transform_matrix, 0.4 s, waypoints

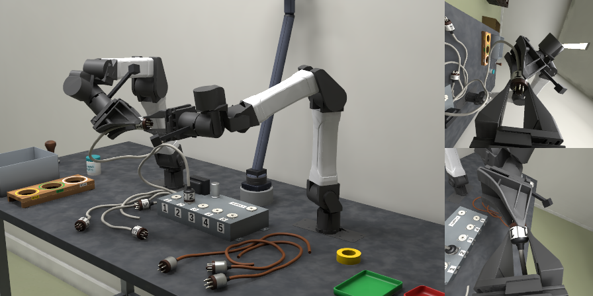R 418 -33 317, 3 87 -49, 84 24 49, 32. L 415 -12 315, 4 -100 -6, -1 -6 100, 31. Camera 1538 1267 692, -71 -65 -25, -67 74 -2
right matrix: -0.545 0.838 0.032 0.418 0.426 0.244 0.871 -0.033 0.722 0.489 -0.490 0.317; gripper: 0.032
left matrix: 0.999 -0.014 0.039 0.415 0.038 -0.060 -0.997 -0.012 0.016 0.998 -0.059 0.315; gripper: 0.031

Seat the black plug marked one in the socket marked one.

right matrix: -0.532 0.845 -0.041 0.419 0.322 0.248 0.914 -0.033 0.783 0.473 -0.404 0.313; gripper: 0.022
left matrix: 1.000 -0.028 -0.010 0.416 -0.009 0.033 -0.999 -0.010 0.028 0.999 0.033 0.309; gripper: 0.021
